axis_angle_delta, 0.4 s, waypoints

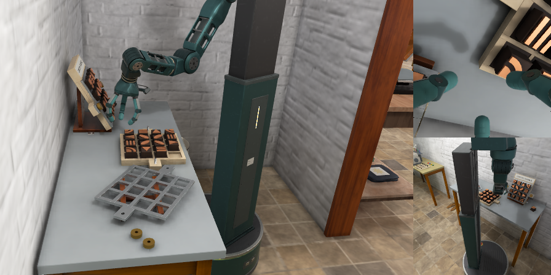R 118 478 83, -5 25 -97, -82 55 19, 61, tips 0 -39 152, 33 19 152, -34 19 152. Base. Camera -1014 1268 637, 60 -69 -41, -72 -69 9

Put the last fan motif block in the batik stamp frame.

position: 11.1 -10.0 0.4; rotation: -0.12 -0.21 0.97 25.1; gripper: 6.1; thumb: 0.0 0.0 0.0; index: 0.0 0.0 0.0; middle: 0.0 0.0 0.0
base: 0.0 0.0 0.0
